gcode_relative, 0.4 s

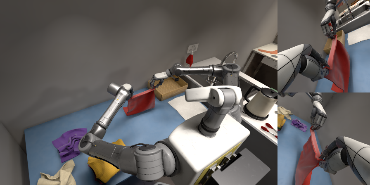R 661 -229 258, 12 20 -97, 48 84 24, 1, tips 18 48 132, 26 65 136, 7 65 136, -12 57 131. L 659 -1 259, 12 -21 -97, -49 84 -24, 0, tips 18 -45 133, 27 -59 136, 7 -58 135, -12 -52 132. Base. Camera -120 446 1081, 63 -42 -66, -52 -85 5

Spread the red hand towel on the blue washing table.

T1 G91 G1 X-53.5 Y-0.2 Z-47.2 A-0.8 B0.8 C-0.2 S0.0
T2 G91 G1 X-52.3 Y0.0 Z-46.8 A1.0 B0.2 C0.1 S0.0
